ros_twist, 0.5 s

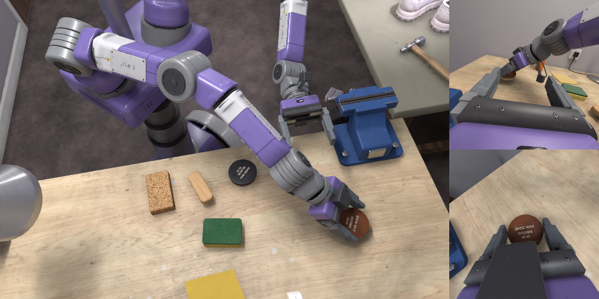R 780 -92 51, 68 19 -71, 27 -96 0, 76. L 607 -4 127, 71 -70 0, -70 -71 0, 94. Camera 801 -473 920, -38 36 -85, 79 60 -10

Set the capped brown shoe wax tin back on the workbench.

right_twist: {linear: {x: 0.003, y: 0.002, z: -0.034}, angular: {x: 0.00, y: 0.01, z: -0.01}}
right_gripper: {position: 0.066}
left_twist: {linear: {x: 0.000, y: 0.000, z: 0.000}, angular: {x: 0.00, y: 0.00, z: 0.00}}
left_gripper: {position: 0.094}
